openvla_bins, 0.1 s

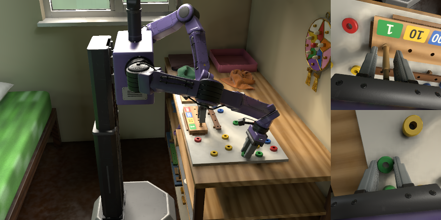R 361 191 1499, -34 84 43, -9 -48 87, 32. L 178 40 1655, -1 88 48, -8 -48 87, 35. Base. Camera 920, 0 -88 -48

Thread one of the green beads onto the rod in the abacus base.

126 122 127 128 128 128 61 128 123 126 128 128 128 94 128 128 128
